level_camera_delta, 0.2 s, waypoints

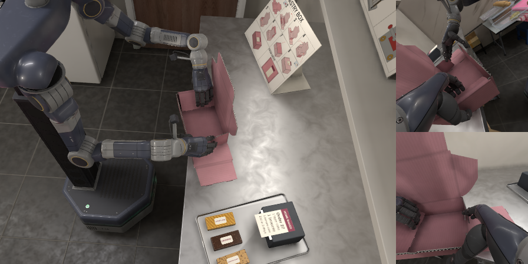R 22 1067 687, 4 72 70, 99 6 -11, 96, tips 15 -15 121, 22 106 124, 2 114 123, -12 110 120, -28 107 101. L 24 1085 892, 1 100 -8, -17 8 98, 45, tips 15 -15 124, 21 -76 125, 4 -74 126, -13 -73 122, -28 -73 109. Base. Camera 1130, 2 83 56, 100 -2 0

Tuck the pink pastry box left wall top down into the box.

R498503503500500502498t500500501i490519488m507464502r500500500l500500500 L500502503501499500470t502470493i499514497m500505498r500502500l500502500 B501500500
